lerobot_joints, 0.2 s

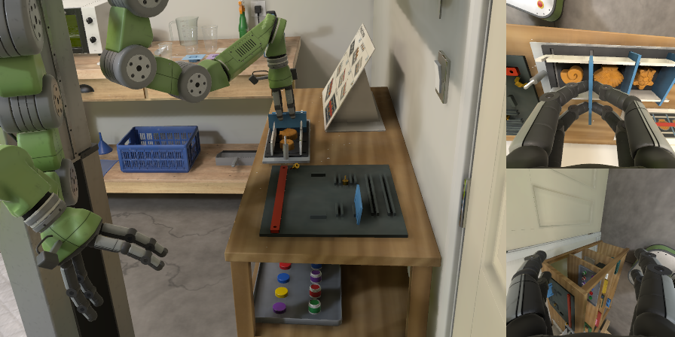R joints 56 -20 5 140 162 145 -118, 334 -312 129, 56 22 -80, -73 -32 -60, 126, tips 18 -74 147, 18 74 147, -18 74 147, -18 -74 147. L joints 63 -18 69 60 135 135 -4, 291 565 103, 12 4 -99, -31 95 0, 0, tips 18 7 146, 18 -8 146, -18 -8 146, -18 7 146. Torso joints 784. Base. Camera 827 -863 640, -38 82 -42, 92 39 -6
{"right_j1.pos": 56.4, "right_j2.pos": -20.0, "right_j3.pos": 5.4, "right_j4.pos": 140.4, "right_j5.pos": 161.5, "right_j6.pos": 144.7, "right_j7.pos": -117.7, "right_grip.pos": 100, "right_thumb_x.pos": 18.4, "right_thumb_y.pos": -73.8, "right_thumb_z.pos": 146.7, "right_index_x.pos": 18.4, "right_index_y.pos": 73.7, "right_index_z.pos": 146.7, "right_middle_x.pos": -18.4, "right_middle_y.pos": 73.7, "right_middle_z.pos": 146.7, "right_ring_x.pos": -18.4, "right_ring_y.pos": -73.6, "right_ring_z.pos": 146.7, "left_j1.pos": 63.2, "left_j2.pos": -17.7, "left_j3.pos": 69.3, "left_j4.pos": 60.0, "left_j5.pos": 134.7, "left_j6.pos": 135.4, "left_j7.pos": -4.2, "left_grip.pos": 0, "left_thumb_x.pos": 18.4, "left_thumb_y.pos": 7.1, "left_thumb_z.pos": 146.0, "left_index_x.pos": 18.4, "left_index_y.pos": -7.9, "left_index_z.pos": 146.1, "left_middle_x.pos": -18.4, "left_middle_y.pos": -7.5, "left_middle_z.pos": 145.9, "left_ring_x.pos": -18.4, "left_ring_y.pos": 7.5, "left_ring_z.pos": 145.9, "t1.pos": 784.3, "forward.pos": 0.0, "left.pos": 0.0, "turn_left.pos": 0.0}

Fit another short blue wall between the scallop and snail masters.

{"right_j1.pos": 56.4, "right_j2.pos": -20.0, "right_j3.pos": 5.4, "right_j4.pos": 140.4, "right_j5.pos": 161.5, "right_j6.pos": 144.7, "right_j7.pos": -117.7, "right_grip.pos": 100, "right_thumb_x.pos": 18.4, "right_thumb_y.pos": -73.8, "right_thumb_z.pos": 146.7, "right_index_x.pos": 18.4, "right_index_y.pos": 73.6, "right_index_z.pos": 146.7, "right_middle_x.pos": -18.4, "right_middle_y.pos": 73.6, "right_middle_z.pos": 146.7, "right_ring_x.pos": -18.4, "right_ring_y.pos": -73.6, "right_ring_z.pos": 146.7, "left_j1.pos": 63.3, "left_j2.pos": -17.9, "left_j3.pos": 68.8, "left_j4.pos": 60.2, "left_j5.pos": 135.1, "left_j6.pos": 134.7, "left_j7.pos": -4.5, "left_grip.pos": 0, "left_thumb_x.pos": 18.3, "left_thumb_y.pos": -9.7, "left_thumb_z.pos": 136.9, "left_index_x.pos": 18.4, "left_index_y.pos": 17.1, "left_index_z.pos": 131.9, "left_middle_x.pos": -18.4, "left_middle_y.pos": 17.1, "left_middle_z.pos": 131.8, "left_ring_x.pos": -18.4, "left_ring_y.pos": -16.4, "left_ring_z.pos": 132.7, "t1.pos": 784.3, "forward.pos": 0.1, "left.pos": -0.1, "turn_left.pos": 0.0}
